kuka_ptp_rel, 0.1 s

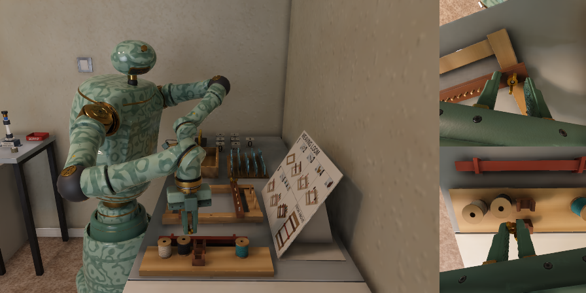R joints 67 63 -41 97 125 -134 -44, 514 -422 108, 0 0 -100, 88 47 0, 13. L joints 119 1 -113 116 116 -76 117, 350 -32 61, 0 1 -100, 26 97 1, 36. Torso joints 208. Base. Camera 797 -1134 602, -26 91 -32, 96 27 1

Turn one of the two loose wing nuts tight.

R: PTP_REL {A1 1.70, A2 -3.47, A3 -1.23, A4 -0.10, A5 0.74, A6 -2.29, A7 -3.67}
R: GRIP(0.0)
